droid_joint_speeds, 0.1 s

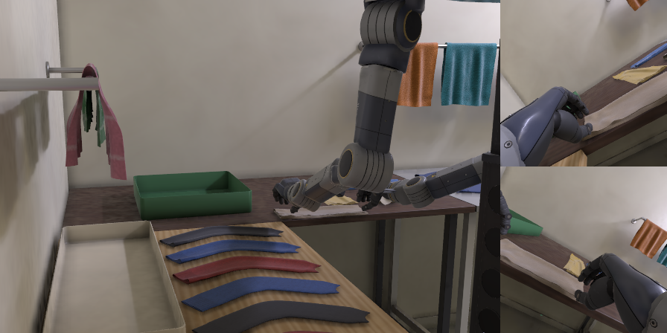R joints 23 -10 -55 68 -115 -38 128, 460 -27 40, 66 7 -75, 75 -14 64, 17, tips 15 31 124, 21 62 126, 4 63 125, -13 62 121, -28 65 109. L joints 107 16 -119 70 -15 17 32, 518 189 43, 62 -21 -76, -75 14 -65, 17, tips 15 -31 124, 21 -63 125, 4 -63 125, -13 -63 122, -27 -65 109. Torso joints 674. Base. Camera -868 991 468, 89 -42 -19, -43 -90 0

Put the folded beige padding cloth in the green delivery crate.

[-0.05, -0.11, 0.06, 0.07, -0.08, -0.02, -0.01, 0.83, 0.000, 0.000, 0.000, 0.000, 0.000, 0.000, 0.000, 0.000, 0.000, 0.000, 0.000, 0.000, 0.000, 0.000, 0.000, 0.04, 0.28, -0.37, 0.19, 1.20, -0.12, -0.91, 0.83, 0.000, 0.000, 0.000, 0.000, 0.000, 0.000, 0.000, 0.000, 0.000, 0.000, 0.000, 0.000, 0.000, 0.000, 0.000, 0.003, 0.000, 0.000, 0.00]
